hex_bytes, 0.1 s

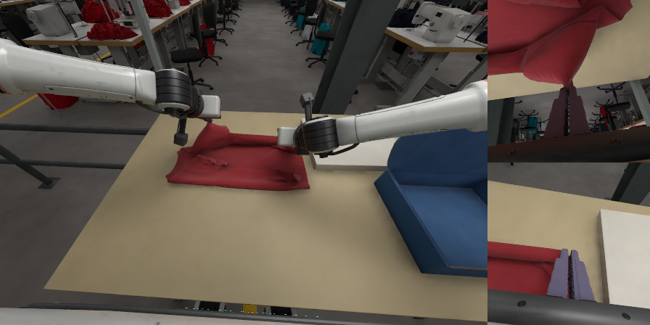R 161 389 450, 5 67 74, 100 -1 -6, 4. L -118 329 489, 4 69 72, -100 0 5, 3. Base. Head 3 49. Camera 1259, 0 75 66, 100 0 0

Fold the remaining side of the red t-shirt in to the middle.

8097FC80D800800800F287D480281C800800800FB5800800800800800
